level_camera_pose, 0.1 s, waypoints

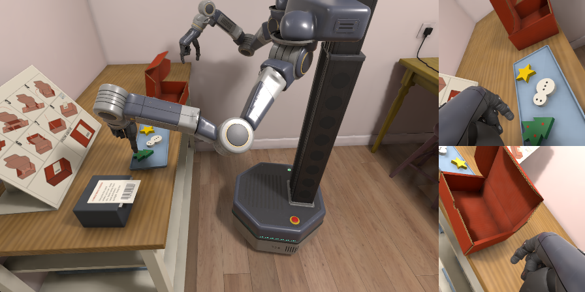R -150 406 1187, 1 100 1, -87 1 -50, 39, tips 15 10 125, 15 84 126, 6 44 74, -10 41 66, -22 39 60. L -285 472 606, 0 100 1, 38 1 -93, 33, tips 15 -13 124, 15 -80 126, 6 -44 74, -10 -40 66, -21 -39 59. Base. Camera 1310, -1 63 78, 100 2 0
R462601547501600501413501450039t500500500i500500500m500500500r500500500l500500500 L429618402500600501538501407033t500500500i500500500m500500500r500500500l500500500 B500500500

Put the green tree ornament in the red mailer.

Rm500500499 L430622404499600501538501408024t500492499i500508499m500500497r500500497l500499498
